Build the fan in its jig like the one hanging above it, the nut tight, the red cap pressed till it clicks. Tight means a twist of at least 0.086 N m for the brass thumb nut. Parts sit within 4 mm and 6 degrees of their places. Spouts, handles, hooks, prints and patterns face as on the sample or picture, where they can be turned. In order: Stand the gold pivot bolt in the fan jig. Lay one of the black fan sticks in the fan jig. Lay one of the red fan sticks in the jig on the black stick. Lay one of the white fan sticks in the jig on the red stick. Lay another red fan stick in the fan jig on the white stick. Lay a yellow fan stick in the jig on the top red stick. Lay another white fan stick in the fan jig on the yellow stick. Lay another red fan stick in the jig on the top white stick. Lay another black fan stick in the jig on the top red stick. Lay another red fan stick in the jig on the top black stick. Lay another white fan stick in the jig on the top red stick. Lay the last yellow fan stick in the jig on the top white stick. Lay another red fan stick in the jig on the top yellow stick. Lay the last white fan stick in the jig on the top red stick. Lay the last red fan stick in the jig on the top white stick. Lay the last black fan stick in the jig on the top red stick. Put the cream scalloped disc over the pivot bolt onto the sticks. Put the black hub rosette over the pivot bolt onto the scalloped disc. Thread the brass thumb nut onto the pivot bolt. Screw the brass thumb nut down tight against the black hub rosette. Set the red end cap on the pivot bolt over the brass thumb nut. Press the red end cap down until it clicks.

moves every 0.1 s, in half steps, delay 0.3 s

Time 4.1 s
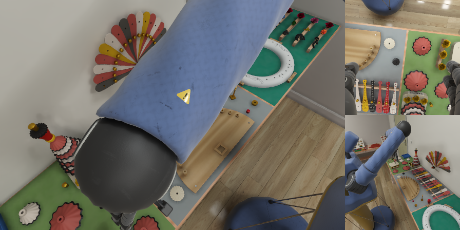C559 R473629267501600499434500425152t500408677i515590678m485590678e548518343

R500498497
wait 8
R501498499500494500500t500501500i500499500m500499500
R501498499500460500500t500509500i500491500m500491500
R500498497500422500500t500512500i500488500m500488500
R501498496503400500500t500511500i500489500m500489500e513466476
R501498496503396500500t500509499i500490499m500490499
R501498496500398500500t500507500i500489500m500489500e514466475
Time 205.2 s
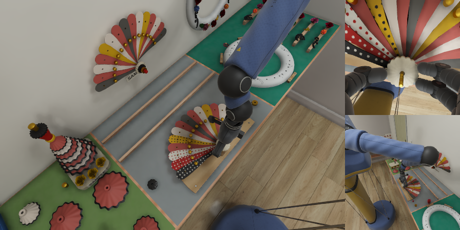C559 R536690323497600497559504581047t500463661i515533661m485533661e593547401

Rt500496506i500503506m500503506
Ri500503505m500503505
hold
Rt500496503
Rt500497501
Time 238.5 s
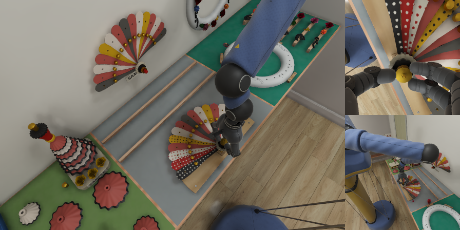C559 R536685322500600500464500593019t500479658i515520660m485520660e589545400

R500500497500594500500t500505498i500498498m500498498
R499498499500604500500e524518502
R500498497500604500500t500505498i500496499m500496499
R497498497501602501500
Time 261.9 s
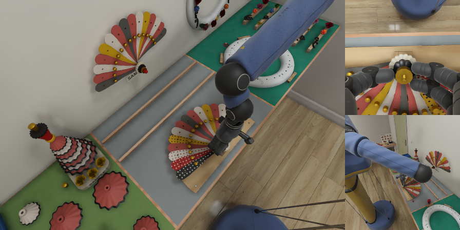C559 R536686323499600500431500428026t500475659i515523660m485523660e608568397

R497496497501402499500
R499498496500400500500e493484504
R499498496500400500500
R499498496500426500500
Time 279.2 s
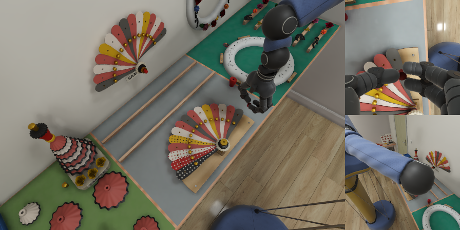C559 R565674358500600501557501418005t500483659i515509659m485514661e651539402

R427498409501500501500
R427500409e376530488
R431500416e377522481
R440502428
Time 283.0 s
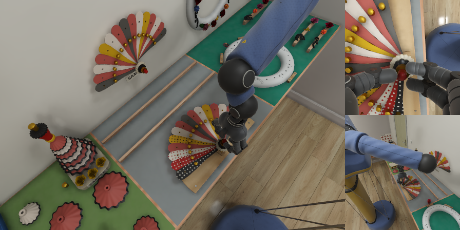C559 R537681323499600502557503418014t500480659i515515659m485518661e600556400

R504480482499500499500
R509488472496500496500
R507500473
R503508486e503506500
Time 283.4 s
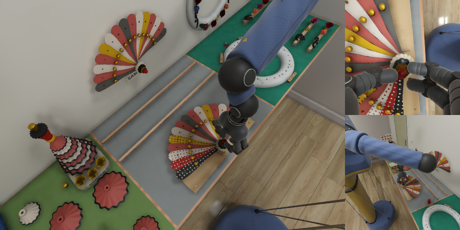C559 R537679323499600502557503418014t500481659i515517660m485518660e600555400

R501512493e506506500
R500510497e508506500
R501512496e510506501
R501514496e511506503
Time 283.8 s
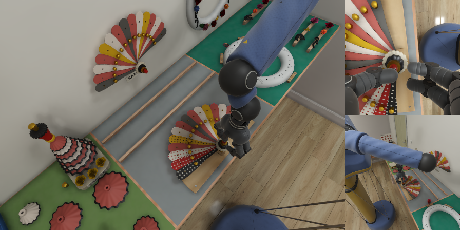C559 R539679319500600500557500418014t500481659i515517660m485518660e598556400

R503516497t500498503
R503520497t500497504
R503522497499500499500t500496506
R504522496t500495507
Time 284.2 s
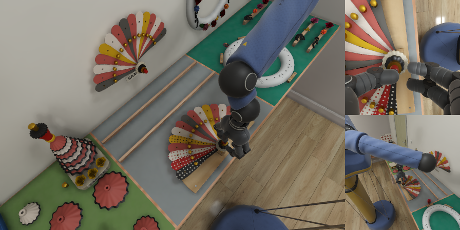C559 R538680319500600500557500418012t500483655i515517660m485518660e598556400

R504522496t500494508
Rt500493509
Rt500492510
Rt500491511
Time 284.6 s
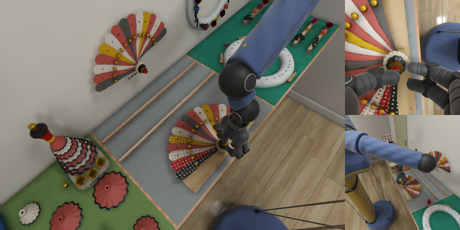C559 R538681319499600501557501418010t500485653i515517660m485518660e598556400

R504518493t500483512i500506500m500505500
R506508494t500472513i500514500m500514500
R506496494t500469510i500515500m500515500
R503480497496500496500t500468509m500511500
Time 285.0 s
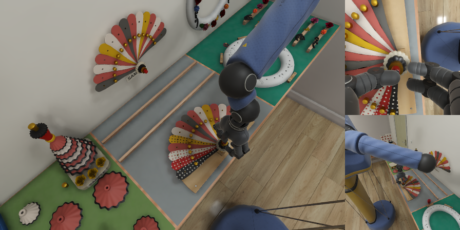C559 R538681319499600501557502418010t500485653i515517660m485518660e598556400

R499462499t500474506
R493442496t500490501e494460508
R489428489t500510496e470432510
R482424482t500516495e449418505
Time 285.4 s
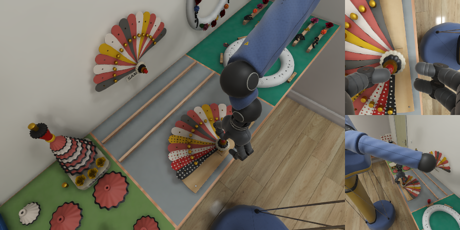C559 R539678318500600500557500418047t500461662i515531660m485532660e598555400

R476426479500500497500e449420505
R480440483t500507498e460432503
R487462490e469440500
R494482494e486460503
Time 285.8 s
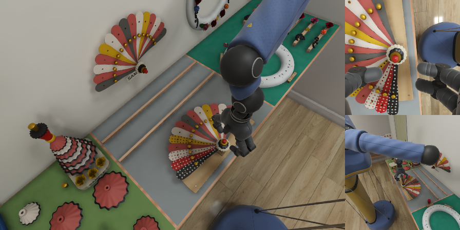C559 R536665317500600499557499418052t500458661i515533660m485533660e592543402

Re500484503
R500498497
hold
hold
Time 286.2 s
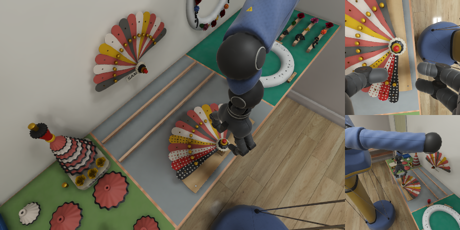C559 R533657315501600499557499418045t500465659i515533660m485533660e583531401

hold
hold
R499500496
hold
hold
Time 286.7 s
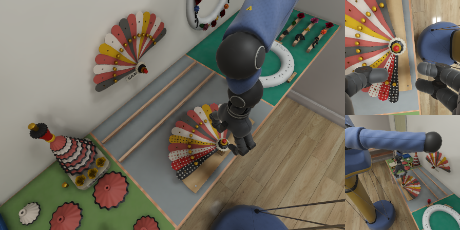C559 R533657315502600499557498418045t500465659i515533660m485533660e583530401

hold
hold
hold
hold
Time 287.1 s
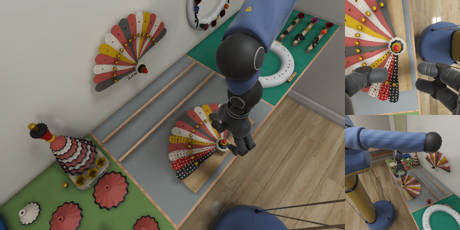C559 R533657315502600499557498418045t500465659i515533660m485533660e583531401

hold
hold
hold
hold
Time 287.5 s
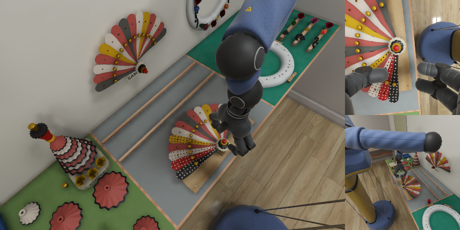C559 R533657315502600499557498418045t500465659i515533660m485533660e583531401

hold
hold
hold
hold
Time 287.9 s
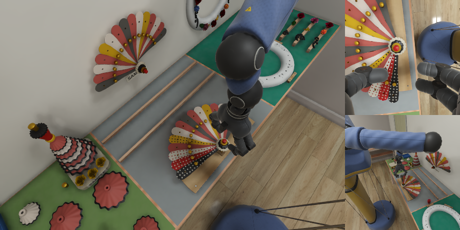C559 R533657315502600499557498418045t500465659i515533660m485533660e583531401

done
